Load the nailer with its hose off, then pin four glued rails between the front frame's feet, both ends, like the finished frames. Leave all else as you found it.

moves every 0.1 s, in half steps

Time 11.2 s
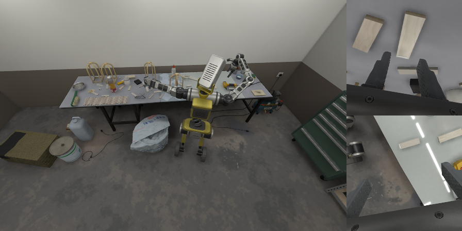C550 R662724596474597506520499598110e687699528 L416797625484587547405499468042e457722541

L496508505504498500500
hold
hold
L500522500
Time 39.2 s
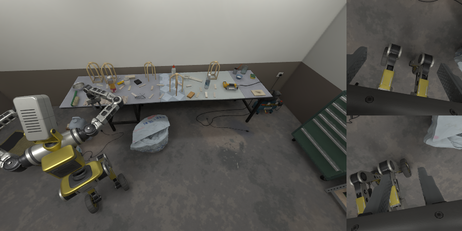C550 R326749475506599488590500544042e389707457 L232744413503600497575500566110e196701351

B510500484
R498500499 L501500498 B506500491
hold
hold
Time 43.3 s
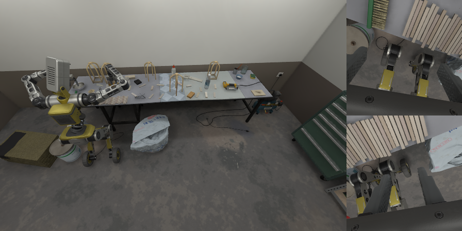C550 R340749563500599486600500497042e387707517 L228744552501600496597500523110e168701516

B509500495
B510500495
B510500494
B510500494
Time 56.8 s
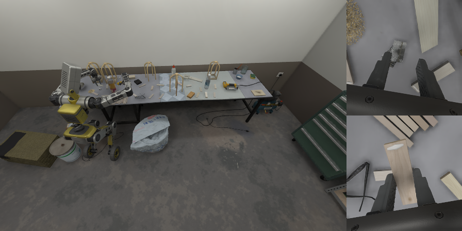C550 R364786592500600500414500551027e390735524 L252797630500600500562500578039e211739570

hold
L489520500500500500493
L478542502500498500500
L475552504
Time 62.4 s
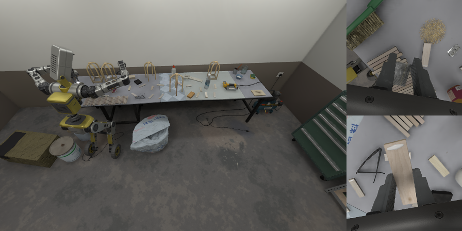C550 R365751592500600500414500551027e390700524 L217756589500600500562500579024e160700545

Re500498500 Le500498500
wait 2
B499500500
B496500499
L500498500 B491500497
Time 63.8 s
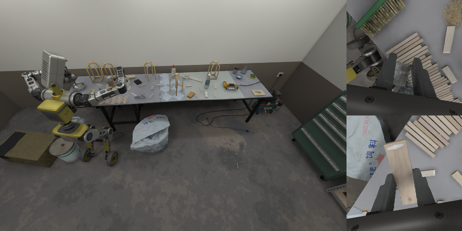C550 R368751559500600500417500556027e389699489 L221756565500600500567500575024e161700525

B445501481
B441501480
B437501479
B434501477
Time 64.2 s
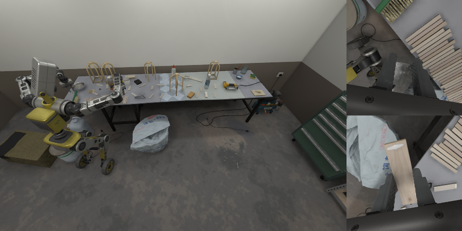C550 R370751528500600500421500561027e387699457 L223756543500600500571500571024e161700506

B432501476
L502500501 B430502476
B428502476
B427502475
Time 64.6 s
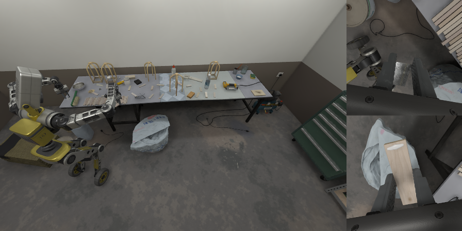C550 R369751490500600500425500567027e381699419 L224756516500600500576500565024e160700484

B426501474
B425502474
B425502475
B426502475
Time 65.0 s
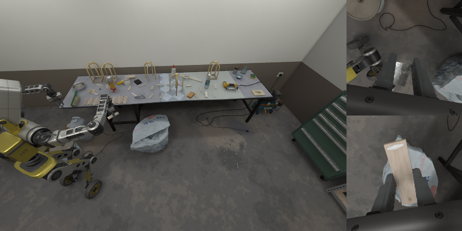C550 R366751450500600500431500572027e372699378 L223756487500600500581500559024e156700461

R500500500 B428501475
B429501475
B431502476
B433502477
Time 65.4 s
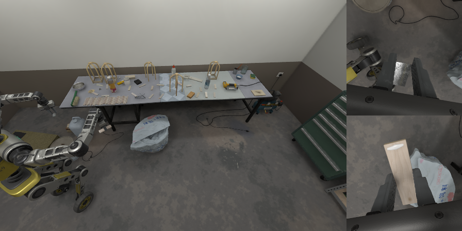C550 R360751412500600501436500577027e360699340 L220756460500600500585500553024e151700438

B436501478
L500500500 B438501479
B442501480
B446501482
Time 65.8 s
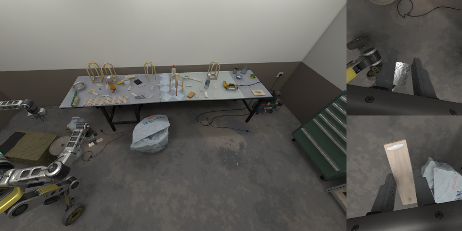C550 R352751380500600501441500581027e348699308 L216756436500600500588500547024e146700419

R499500502 L499500502 B451501483
B455501484
B459500486
L500500500 B464500488
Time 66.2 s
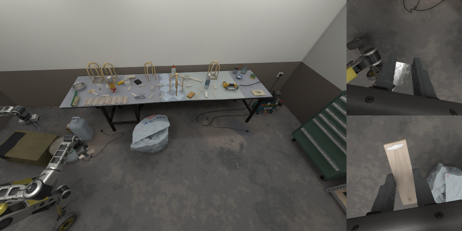C550 R345750357500600500445500584027e337699285 L211755419500600500590500543024e141700406

B470500490
B476500492
B481500494
B487500495
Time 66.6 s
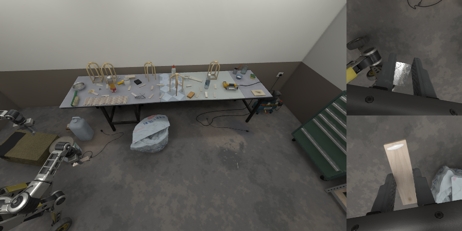C550 R340750344500600501447500585027e331699272 L209755410500600500591500541024e137700398

B492500497
B499500498
B506500493
B514500485
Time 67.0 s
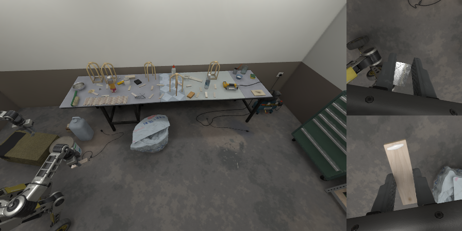C550 R340750341500600500448500586027e330699270 L210755409500600500592500540024e138700398

B523500475
B531499466
R503502499 B538499458
L503500499 B545498451
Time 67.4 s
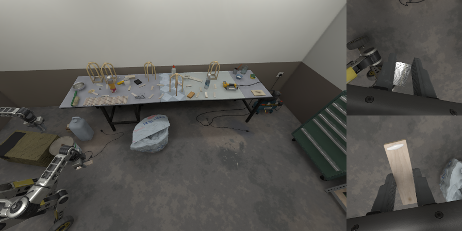C550 R352750338500600500457500590027e335699267 L229755418500600500595500531024e157700414

B552497444
L504502501 B557496437
B561496432
R501500498 B565496428
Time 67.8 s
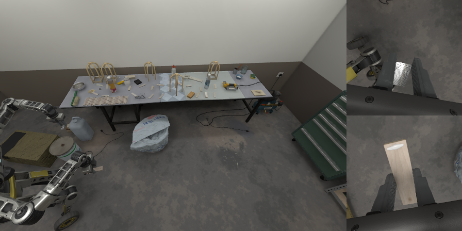C550 R375751328500600500474500597027e345699262 L268756429500600500599500513024e196700439

B568496426
B570495423
L501498498 B571495422
B571495422
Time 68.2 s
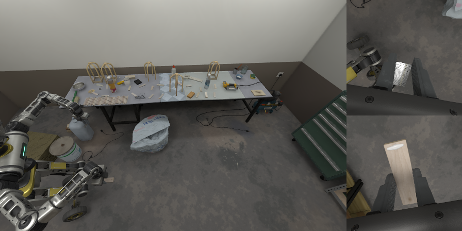C550 R399750311500600500497500600027e355699253 L318756434500600500599500490024e251700459

B570495424
B568495426
B564495429
B560496434
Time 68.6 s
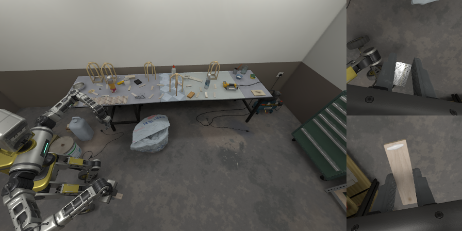C550 R418751289500600500519500598027e363699243 L367756427500600500595500468024e307699467

B555497440
B549498446
L497500501 B543498452
B536499460
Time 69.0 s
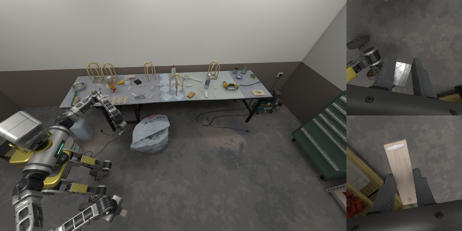C550 R429751270500600500535500594027e367699234 L402756415500600500588500452024e349699464

R499500502 B528499469
B520500478
R499498502 B512500487
R501498503 L499500502
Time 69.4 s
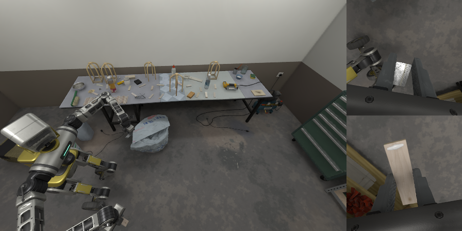C550 R433751262500600500542500591027e368699230 L416756408500600500584500446024e367700461

hold
hold
hold
L500500500
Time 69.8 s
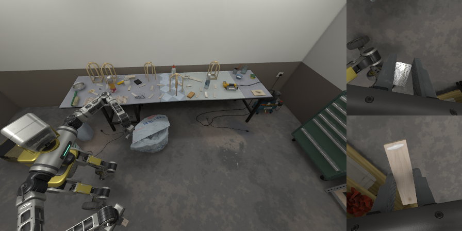C550 R433751262500600500542500591027e368699230 L416756408500600500584500446024e367700461

hold
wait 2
B501500500
B504500500
B509500501
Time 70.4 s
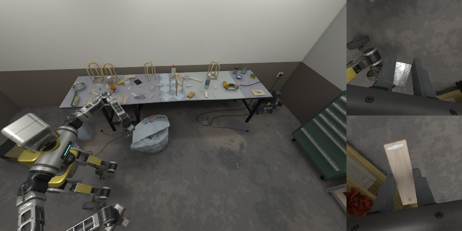C550 R434750262501600500542500591027e369699230 L417755408500600500584500446024e367700461

B513500501
B517500502
B521500502
B526500502
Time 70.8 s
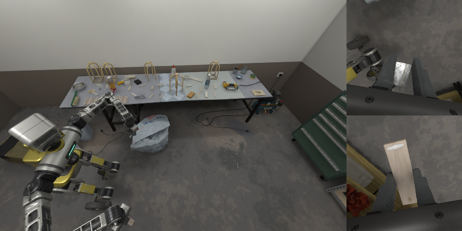C550 R443750263500600500542500591027e377699230 L424755409500600500585500447024e374700461

B530500502
B533500503
B537500503
B540500503
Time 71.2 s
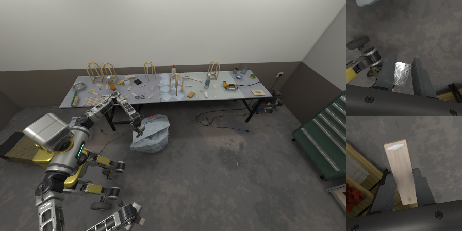C550 R458750264500600500541500591027e392699231 L439755410500600500585500447024e387700462

B544500504
B547500504
B551501504
B554501505
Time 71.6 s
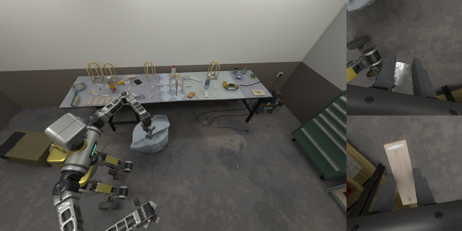C550 R480750266500600500540500592027e413699232 L459755412500600500586500448024e406700463

B557500505
B559500505
B561500505
B564500506
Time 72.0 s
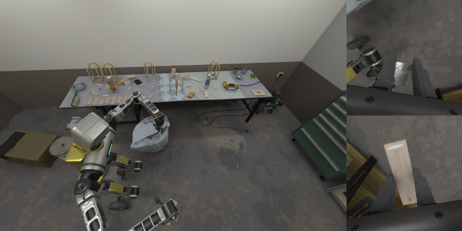C550 R507750269500600500538500592027e440699234 L484756414500600500586500450024e429700465

B567500506
B569501506
B570501506
B571500506
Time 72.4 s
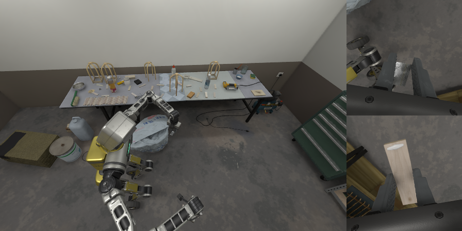C550 R539750273500600500537500593027e472699237 L512756418500600500587500451024e457700467

B573500506
B574500506
B575501506
B576501507
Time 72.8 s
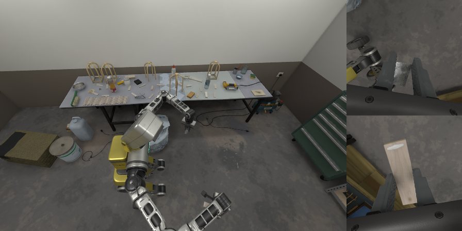C550 R572750278500600500535500594027e506699240 L543755422500600500588500453024e486700470

B576501507
B576500506
B576500506
B576500507
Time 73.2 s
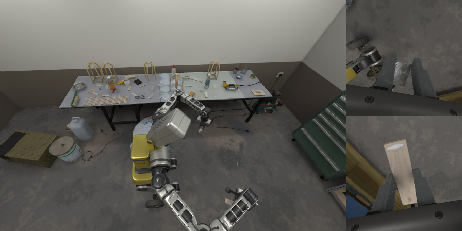C550 R607751283500600500533500594027e541699245 L575755427500600500589500455024e517700474

B576501507
B575501506
B574500506
B573500506
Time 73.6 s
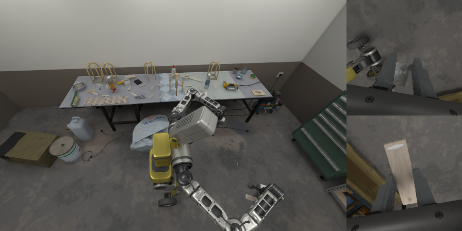C550 R640750290500600500531500595027e575699250 L605756433500600500590500457024e547700479

B571500506
B570501506
B568501506
B566500506
